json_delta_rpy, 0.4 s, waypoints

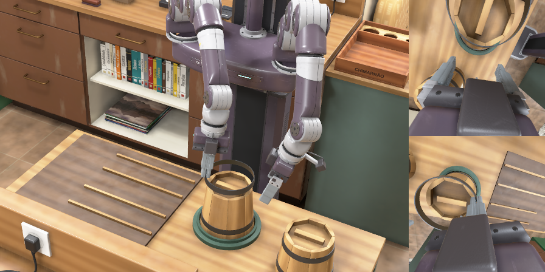R 518 133 996, 20 -2 -98, 43 -90 10, 2. L 470 304 980, 6 -32 -94, -98 -18 0, 94. Base. Camera 1797 761 2149, -72 -36 -59, -47 88 3

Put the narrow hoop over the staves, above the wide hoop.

{"right": {"position": {"x": -1.2, "y": 3.0, "z": -6.4}, "rotation": {"roll": -4.0, "pitch": -1.8, "yaw": 0.0}, "grip": 0.00}, "left": {"position": {"x": -0.1, "y": 0.0, "z": 0.1}, "rotation": {"roll": 0.1, "pitch": 0.0, "yaw": 0.0}}, "base": {"forward": 0.1, "left": -0.2, "turn_left": 0.0}}
